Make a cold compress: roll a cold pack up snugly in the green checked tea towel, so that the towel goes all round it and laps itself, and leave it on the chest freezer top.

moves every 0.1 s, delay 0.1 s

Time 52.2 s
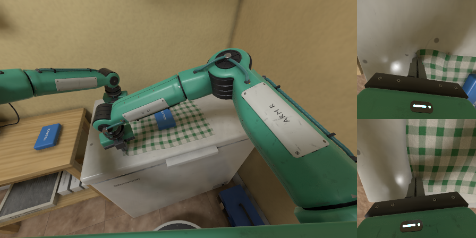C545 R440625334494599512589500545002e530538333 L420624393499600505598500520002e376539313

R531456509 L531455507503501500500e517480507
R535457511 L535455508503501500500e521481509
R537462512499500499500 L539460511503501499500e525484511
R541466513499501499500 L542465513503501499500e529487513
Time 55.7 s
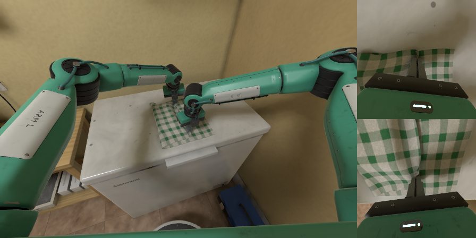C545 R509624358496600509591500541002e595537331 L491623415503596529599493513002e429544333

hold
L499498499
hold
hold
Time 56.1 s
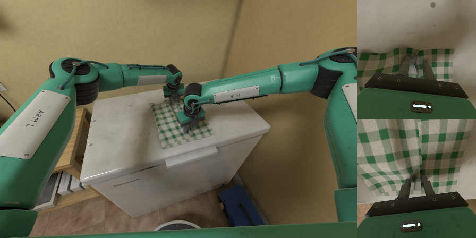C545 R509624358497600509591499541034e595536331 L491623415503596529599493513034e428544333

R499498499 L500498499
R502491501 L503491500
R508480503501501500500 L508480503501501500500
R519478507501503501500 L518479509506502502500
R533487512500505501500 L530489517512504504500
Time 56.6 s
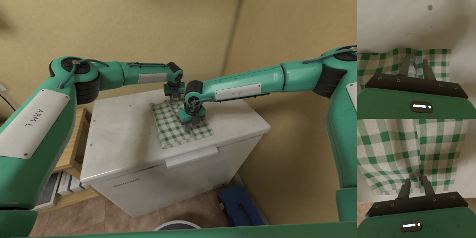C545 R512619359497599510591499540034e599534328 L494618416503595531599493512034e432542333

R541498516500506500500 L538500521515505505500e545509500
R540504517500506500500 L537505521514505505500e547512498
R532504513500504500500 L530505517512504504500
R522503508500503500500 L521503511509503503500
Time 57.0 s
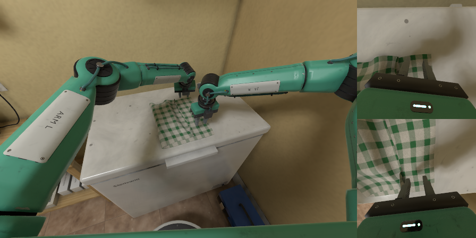C545 R527618366497599510594500533034e610536323 L508618425499588548600498505034e448545332

R512501504 L511501506506502502500e515515498
R504500501 L504500502
L499500500
hold
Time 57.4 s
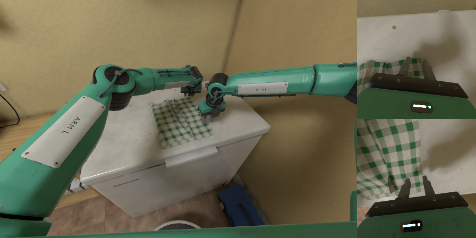C545 R532619368497599510595500531034e612536322 L513620428498584554600501502034e452548332

R499499499
R502504495 L502502496
R508513488 L506508491
R511518485 L508512490
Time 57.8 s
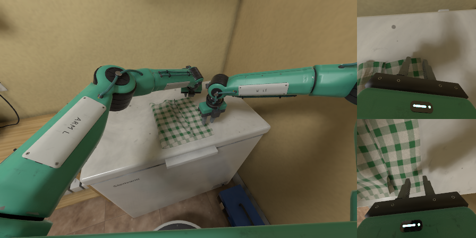C545 R534622366497599510595500531034e614537321 L514621426498584554600501502034e453549332

R508516489 L506511492
R503512494 L502508495
R499507497 L499506497
R499504498 L498505498
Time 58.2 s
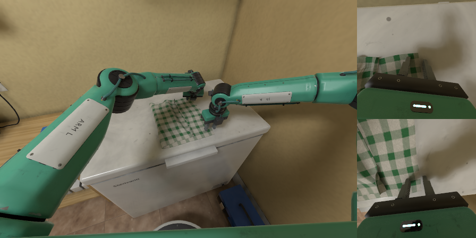C545 R536627364497599510595500531034e616540320 L516624425498584554600501502034e453550332

hold
L499505499
hold
hold
R497504498500500499466 L496505499499499499466
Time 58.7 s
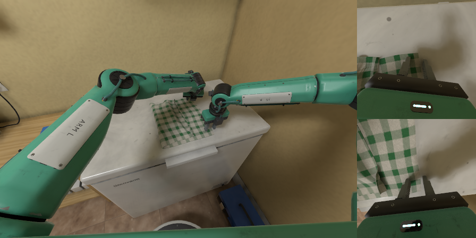C545 R536627364496599510595501531034e616540321 L516624425498584554600501502034e454551333

R493503497 L492504499
R491503497 L490503498499500499500
R492502497 L492503498
R494502497 L493503499
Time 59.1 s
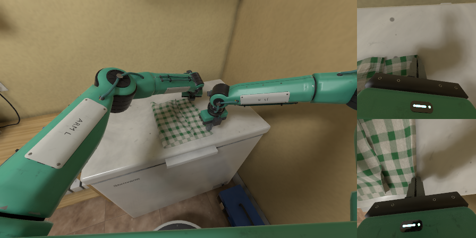C545 R533627363497599510595500531002e614540322 L514624425498584554600501503002e451549333

L494503499
L496503499
hold
hold
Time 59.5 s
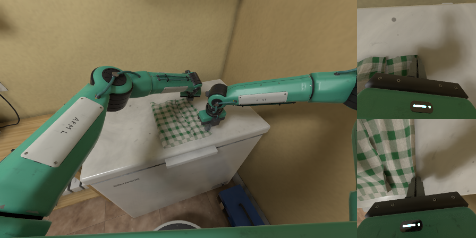C545 R532627363497599510595500531002e614540322 L512624425498584554600500503002e449549333

hold
R493494497 L492494497498500500500
R486484495 L486485495497500500500
R478470493499500500500 L478470492496500499500
R473461491 L473461488494500499500e471474499
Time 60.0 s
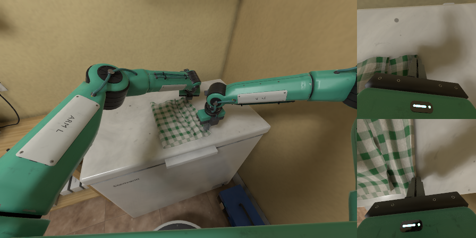C545 R530624361497599510595500531002e612538322 L510622424498585552600501503002e446547333

R468459490499500500500 L468458487493500499500e468474498
R465462489 L465462487493500499500e466476496
R461467488499500500500 L461467487492500499500
R458473486499500500500e466484511 L458472485491500499500
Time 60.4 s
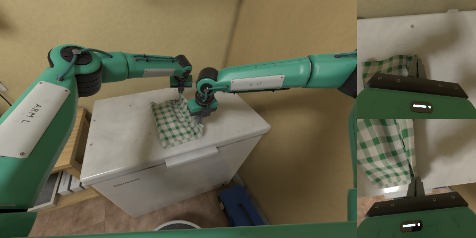C545 R516606357497600508595500531002e602529326 L496604419500590544600499503002e428532331

R455481485498500500500e462487512 L454480484491500498500
R452488484 L452488484490500498500
R451499483 L451499484489500499500
R453511483499499501500 L453510483488500499500e468508494
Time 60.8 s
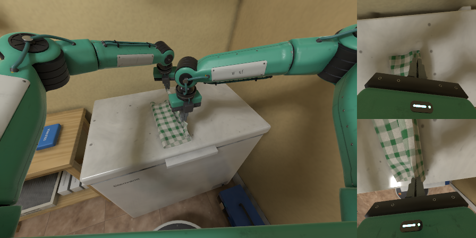C545 R497599351497600506595501531002e585524331 L477597412502595531600497502002e411530328

R456520485498499501500 L455520484488500498500e471513495
R459525487 L459525485489501498500e474517496
R465529489499500500500 L465529487491501499500e480520498
R472529490499500501500 L473530489492500499500e487519499
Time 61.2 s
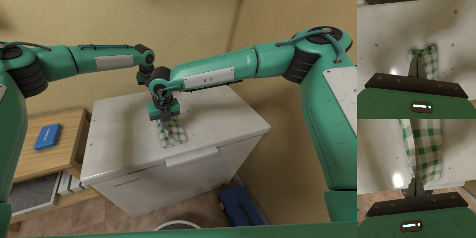C545 R481607346497600504595502532002e572528335 L461604407505598517600495502002e401533325

R483528493 L483528492494500500500e494520501
R491524497 L491524494496500500500e499518503
R497519499 L497518496497500500500e503513503
R499513499500500500500 L500513498
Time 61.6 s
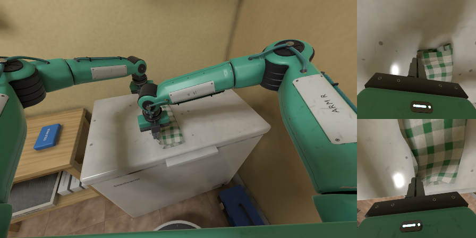C545 R472620344496600503595503532002e562536337 L452618403506600507600494502002e397541325

R500507499 L501506498
hold
R501499499 L500499499
hold
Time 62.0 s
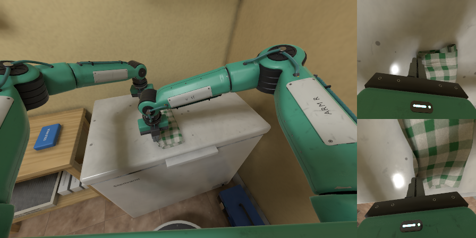C545 R472623344496600503595502531002e561537337 L452620403506600506600494502002e397542325

hold
hold
R501499499 L501499499
L502499499
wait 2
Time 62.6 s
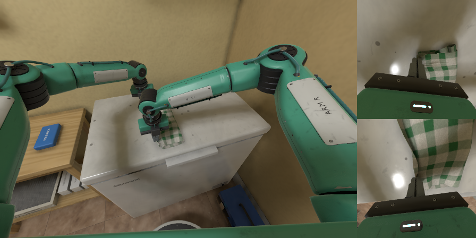C545 R472622344496600503595503532002e561537337 L452620403506600506600494503002e397542326

hold
hold
hold
R501499499500500500538 L500498499500500500538
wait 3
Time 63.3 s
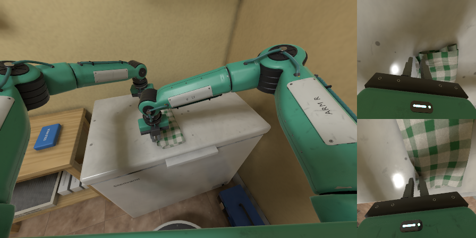C545 R472622344496600503595502532036e561537337 L452620403506600506600494503040e397542326

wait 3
R501498499 L501498499
R499492499 L500491498
R496482498 L497481497
R493471496 L493470496
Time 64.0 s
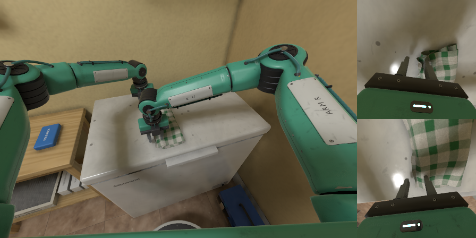C545 R471620344496600503595503531040e561535337 L452618403506600506600494502040e396541325

R491462495 L489462496
R489457494e493479495 L489457495e493480493
R488455495e492478494 L488455495e494479492
R489458495e491481494 L489458495e495482493
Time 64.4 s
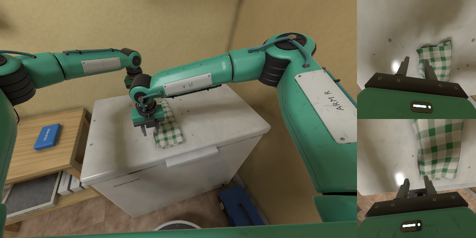C545 R467605342496600503595502531040e559527335 L448603402506600506600494502040e392532321

R490464496e493485495 L490464496e496487494
R493472497 L493472497e498490496
R495480497 L495480497
R497488498 L498488498
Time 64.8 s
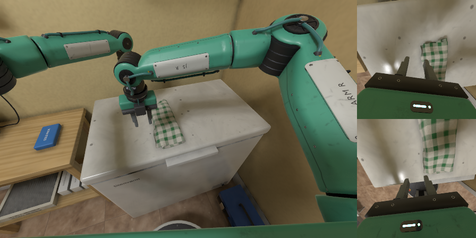C545 R464592341496600503595502532040e557521333 L444590401506600506600494502040e390528319

L500494499
hold
R502499499
hold
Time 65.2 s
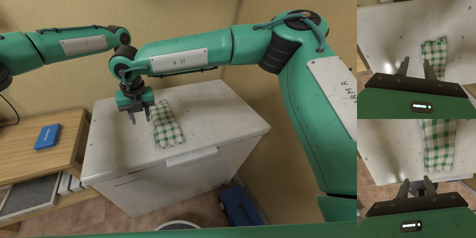C545 R462589341496600503595502532040e556520333 L443587400506600506600494502040e389527318

hold
hold
hold
hold
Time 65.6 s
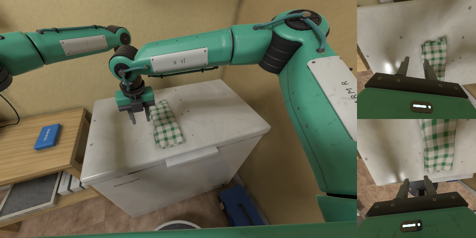C545 R463589341496600503595502532040e556520333 L443587400506600506600494502040e389527318

hold
hold
hold
hold
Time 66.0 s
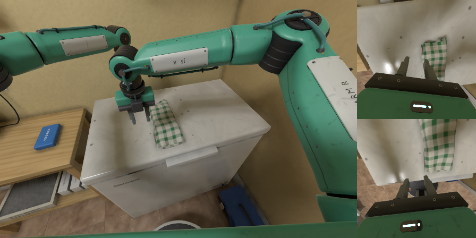C545 R463589341496600503595502532040e556520333 L443587400506600506600494502040e389527318

done
